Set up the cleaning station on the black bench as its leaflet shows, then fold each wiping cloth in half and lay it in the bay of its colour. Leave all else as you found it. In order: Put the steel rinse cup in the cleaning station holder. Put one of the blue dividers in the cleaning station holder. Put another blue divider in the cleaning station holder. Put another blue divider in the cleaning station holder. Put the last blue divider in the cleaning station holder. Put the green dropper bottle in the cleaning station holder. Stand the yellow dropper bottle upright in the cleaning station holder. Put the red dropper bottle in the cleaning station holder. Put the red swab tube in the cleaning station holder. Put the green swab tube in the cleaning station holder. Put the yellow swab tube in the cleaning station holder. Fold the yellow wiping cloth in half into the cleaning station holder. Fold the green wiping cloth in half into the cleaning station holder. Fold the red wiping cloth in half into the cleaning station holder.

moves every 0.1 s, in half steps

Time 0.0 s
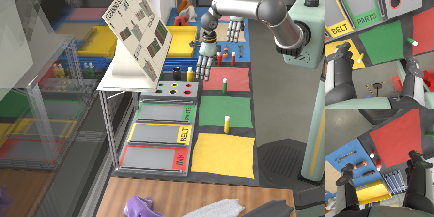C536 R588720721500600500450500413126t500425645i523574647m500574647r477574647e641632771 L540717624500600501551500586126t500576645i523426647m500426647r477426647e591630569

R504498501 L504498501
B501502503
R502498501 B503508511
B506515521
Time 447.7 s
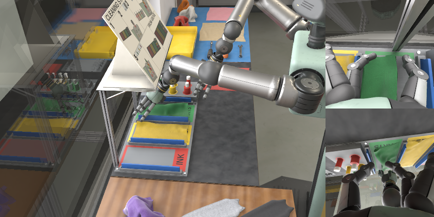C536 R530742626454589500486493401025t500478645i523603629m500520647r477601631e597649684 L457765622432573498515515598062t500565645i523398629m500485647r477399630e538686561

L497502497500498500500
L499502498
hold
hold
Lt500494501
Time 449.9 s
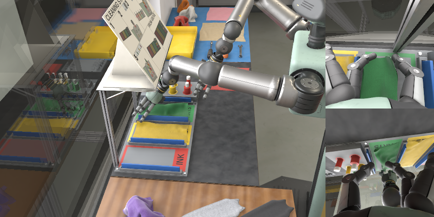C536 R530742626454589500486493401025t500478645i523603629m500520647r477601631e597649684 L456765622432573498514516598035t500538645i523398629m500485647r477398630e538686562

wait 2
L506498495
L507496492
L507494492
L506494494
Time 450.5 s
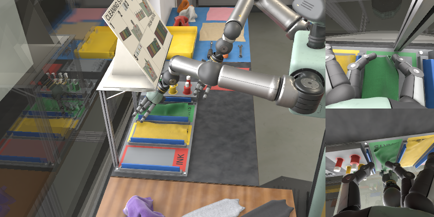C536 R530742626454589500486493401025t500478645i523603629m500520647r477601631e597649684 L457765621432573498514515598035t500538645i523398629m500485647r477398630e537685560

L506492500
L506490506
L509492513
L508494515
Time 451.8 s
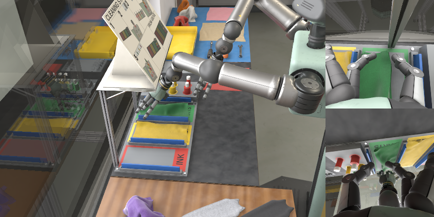C536 R530742626454589500486493401025t500478645i523603629m500520647r477601631e597649684 L461763625433574498514516598035t500538645i523398629m500485647r477398630e539684563

L534490498498500493500
L536490499500500494500
L538492499500498492500
L537494497499498491500
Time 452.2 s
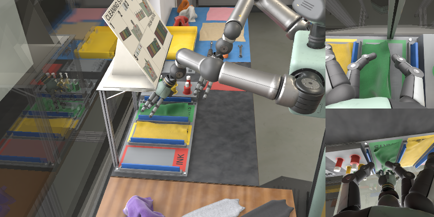C536 R530742626454589500486493401025t500478645i523603629m500520647r477601631e597649684 L468761624437578497514516598035t500538645i523398629m500485647r477398630e538682562

L536496499499500491500
L535500496499498491500
L535504496498498493500
L530510497500500494500
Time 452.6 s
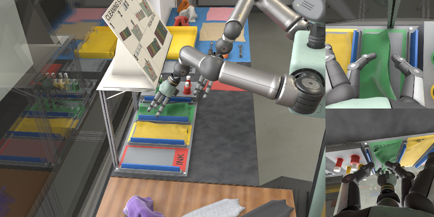C536 R530742626454589500486493401025t500478645i523603629m500520647r477601631e597649684 L476762624442581495514516598035t500538645i523398629m500485647r477398630e538680561

L523514494499500496500
L514514494499498496500
L507510496
L504504499
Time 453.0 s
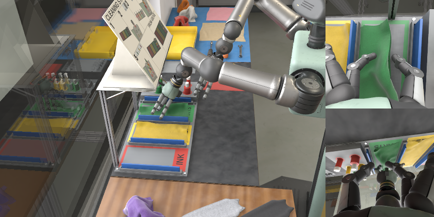C536 R530742626454589500486493401025t500478645i523603629m500520647r477601631e597649684 L479765623444583495514516598035t500538645i523398629m500485647r477398630e538682561

L502500499
hold
hold
hold
L500500492
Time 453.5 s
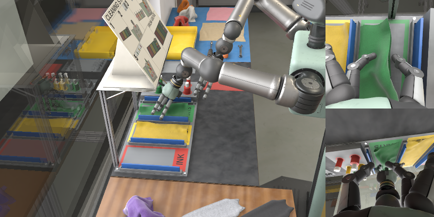C536 R530742626454589500486493401025t500478645i523603629m500520647r477601631e597649684 L479765623444583495514516598035t500538645i523398629m500485647r477398630e538682561

L498500485
L497498482
L497496482
L496498484
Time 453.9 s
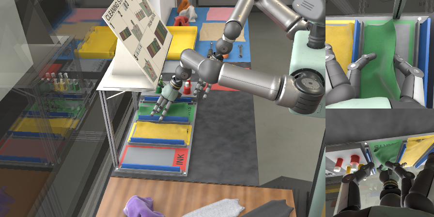C536 R530742626454589500486493401025t500478645i523603629m500520647r477601631e597649684 L478765620444583495514516598035t500538645i523398629m500485647r477398630e537681558

L496498484
L497498489
hold
hold
hold
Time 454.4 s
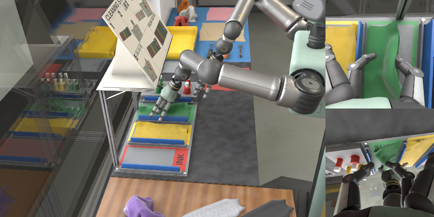C536 R530742626454589500486493401025t500478645i523603629m500520647r477601631e597649684 L477765618444583495514516598035t500538645i523398629m500485647r477398630e536681556

L496498499499500502500
L486498498501500504500
L482498497501500504500
L480496496501500504500
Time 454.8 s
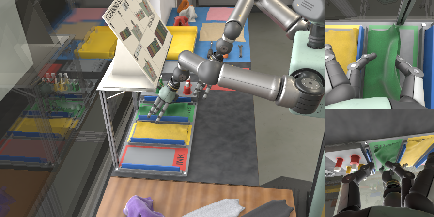C536 R530742626454589500486493401025t500478645i523603629m500520647r477601631e597649684 L474765618442581495514516598035t500538645i523398629m500485647r477398630e536681556

L480496498501502504500
L479498500500502506500
L479498500500500506500
L481498500501500504500
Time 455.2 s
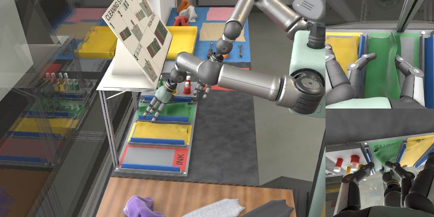C536 R530742626454589500486493401025t500478645i523603629m500520647r477601631e597649684 L469765618439579495514516598035t500538645i523398629m500485647r477398630e536682557

L482498499501500504500
L480500498503502505500
L481500500503502505500
L484498499501500504500
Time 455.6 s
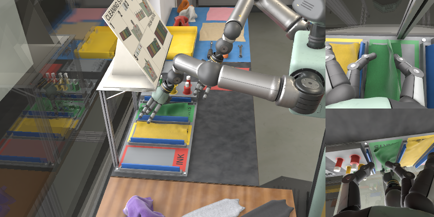C536 R530742626454589500486493401025t500478645i523603629m500520647r477601631e597649684 L464765618437577497514516598035t500538645i523398629m500485647r477398630e536683556

L487496500501500504500
L490496499501500504500
L495498496501500504500
L499498498
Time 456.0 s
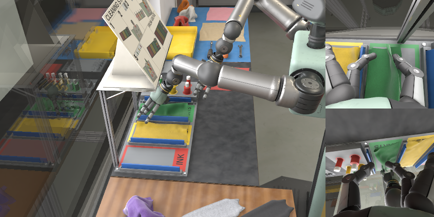C536 R530742626454589500486493401025t500478645i523603629m500520647r477601631e597649684 L462765618434575497514516598035t500538645i523398629m500485647r477398630e536684557

hold
hold
L504498501502500494500
L503498503505500489500
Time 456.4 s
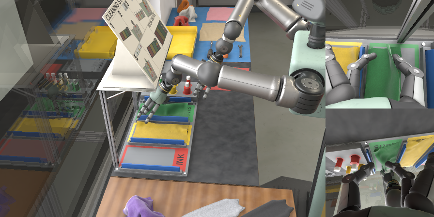C536 R530742626454589500486493401025t500478645i523603629m500520647r477601631e597649684 L462765618437577498514514598035t500538645i523398629m500485647r477398630e536684557

L501500502509500486500
L501502502510500482500
L501502502512498481500
L501502502512498481500
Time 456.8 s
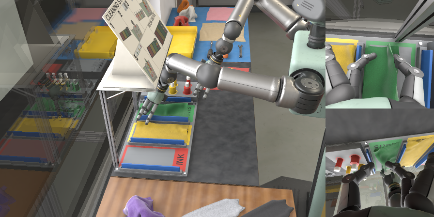C536 R530742626454589500486493401025t500478645i523603629m500520647r477601631e597649684 L462766619448585504514504599035t500538645i523398629m500485647r477398630e536685555

L502502501509500484500
L502500501505500489500
hold
L504498501501500498500
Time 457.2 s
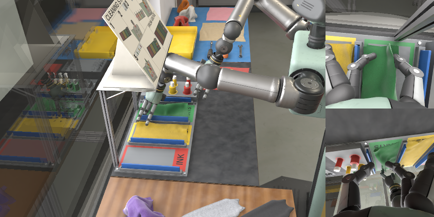C536 R530742626454589500486493401025t500478645i523603629m500520647r477601631e597649684 L462766620454588507514500599035t500538645i523398629m500485647r477398630e535685555

L502498499
hold
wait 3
Lt500493500
hold
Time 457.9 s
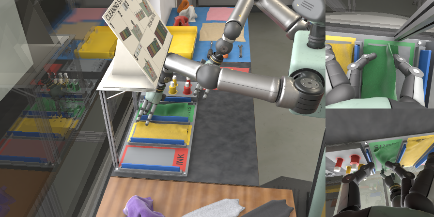C536 R530742626454589500486493401025t500478645i523603629m500520647r477601631e597649684 L462766620454588507514500599034t500537645i523398629m500485647r477398630e535685555

Lt500493500
Lt500495500
hold
hold
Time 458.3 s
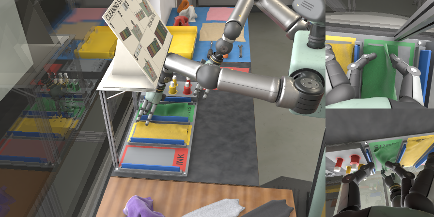C536 R530742626454589500486493401025t500478645i523603629m500520647r477601631e597649684 L462766620454588507514500599027t500530645i523398629m500485647r477398630e535685555

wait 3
L502500499
L502502499502500501500
L501502498
L501502498
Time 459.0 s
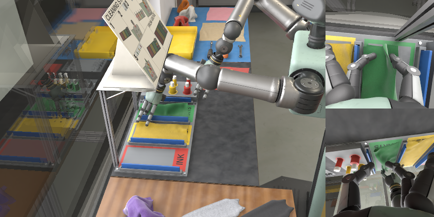C536 R530742626454589500486493401025t500478645i523603629m500520647r477601631e597649684 L462767619454588507514499599027t500530645i523398629m500485647r477398630e535686554

L502502499
L504502499
hold
L502500499
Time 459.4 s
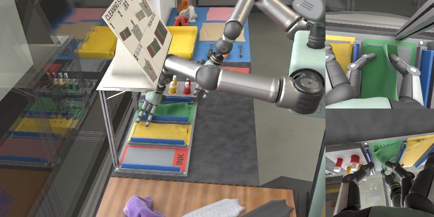C536 R530742626454589500486493401025t500478645i523603629m500520647r477601631e597649684 L462768619454588508514499599027t500530645i523398629m500485647r477398630e535686554

L502502499
hold
L502502499
hold
L502498499
Lt500500499
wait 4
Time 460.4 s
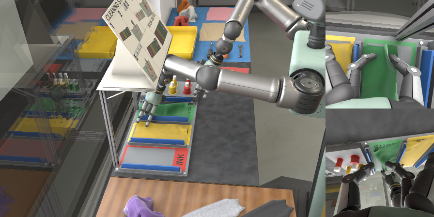C536 R530742626454589500486493401025t500478645i523603629m500520647r477601631e597649684 L462768619454588508514499599026t500530644i523398629m500485646r477398630e535686554

hold
hold
L502500499
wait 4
L502500501t500508501
hold
Lt500508500
Lt500508500
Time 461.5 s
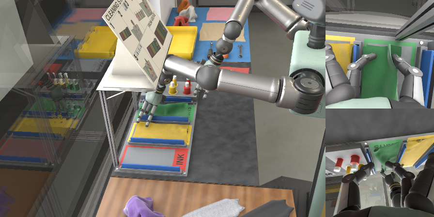C536 R530742626454589500486493401025t500478645i523603629m500520647r477601631e597649684 L462768619454588507514499599033t500536645i523398629m500486646r477398630e535686554

Lt500508500
L502500499t500508500
Lt500508500
Lt500508499
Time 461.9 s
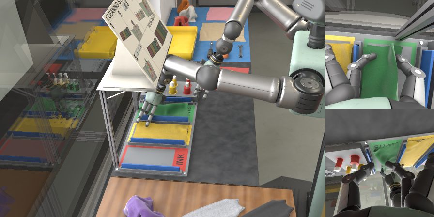C536 R530742626454589500486493401025t500478645i523603629m500520647r477601631e597649684 L462768619454588507514499599041t500545645i523398629m500486646r477398630e535686554

Lt500508499
hold
Lt500504500
hold
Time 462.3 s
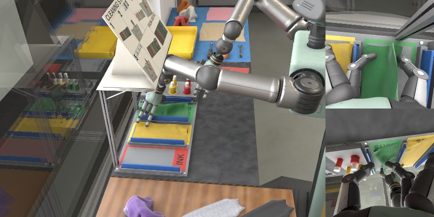C536 R530742626454589500486493401025t500478645i523603629m500520647r477601631e597649684 L462768619454588507514499599049t500553645i523398629m500486646r477398630e535686554

Lt500502500
Lt500502500
hold
hold
Lt500502500
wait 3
L502496499500498500500
L502492499t500501500
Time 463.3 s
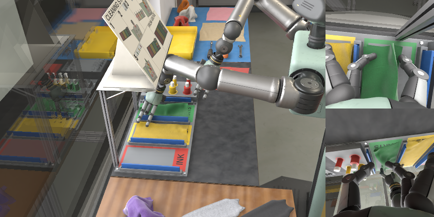C536 R530742626454589500486493401025t500478645i523603629m500520647r477601631e597649684 L462768619454588507514499599052t500555645i523398629m500486646r477398630e535686554

L502490501
L501490498
L501492498t500501501
L502496499
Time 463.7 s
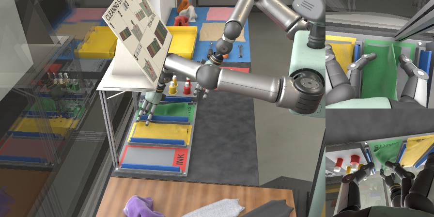C536 R530742626454589500486493401025t500478645i523603629m500520647r477601631e597649684 L462766619454588507514499599053t500556645i523398629m500485647r477398630e535686554

Lt500502500
Lt500503500
Lt500497500
Lt500491501
hold
Lt500491501
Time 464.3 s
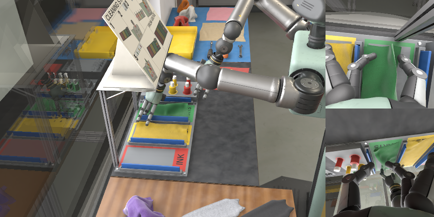C536 R530742626454589500486493401025t500478645i523603629m500520647r477601631e597649684 L462766620454588507514499599048t500551646i523398629m500485647r477398630e535686554

Lt500491500
Lt500491500
Lt500491500
Lt500491499
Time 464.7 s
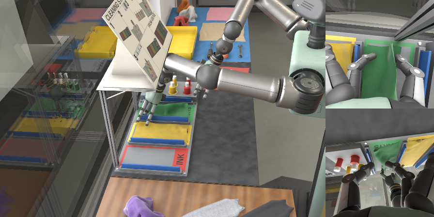C536 R530742626454589500486493401025t500478645i523603629m500520647r477601631e597649684 L462766619454588507514499599039t500542646i523398629m500485647r477398630e535686554

Lt500492499
Lt500493499
hold
hold
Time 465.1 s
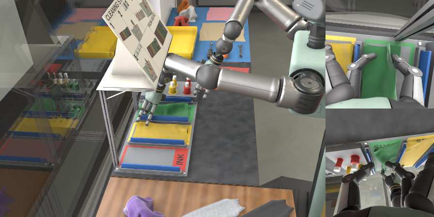C536 R530742626454589500486493401025t500478645i523603629m500520647r477601631e597649684 L462766619454588507514499599030t500534645i523398629m500485647r477398630e535686554

Lt500499500
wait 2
L500496500
hold
L501498498
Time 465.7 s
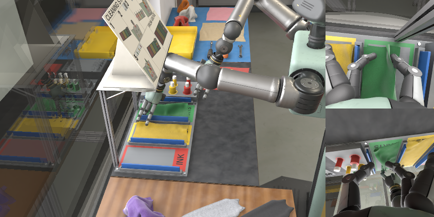C536 R530742626454589500486493401025t500478645i523603629m500520647r477601631e597649684 L462766620454588507514499599030t500533645i523398629m500485647r477398630e535686555

L501500498
L501502498
L502504499
hold
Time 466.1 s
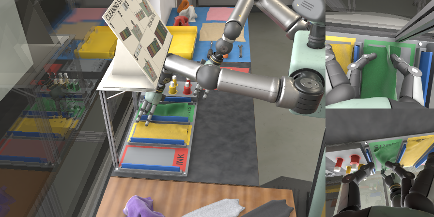C536 R530742626454589500486493401025t500478645i523603629m500520647r477601631e597649684 L462767620454588507514499599030t500533645i523398629m500485647r477398630e535686555

L502502499
L502502499
L502502499
hold
L502500499
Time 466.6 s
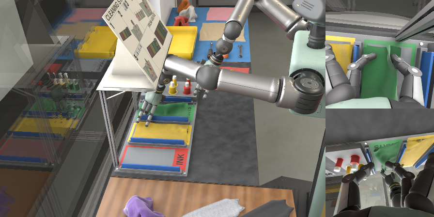C536 R530742626454589500486493401025t500478645i523603629m500520647r477601631e597649684 L462768619454588507514499599030t500533645i523398629m500485647r477398630e535686555

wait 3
Lt500509501
Lt500508500
Lt500508500
Lt500508500
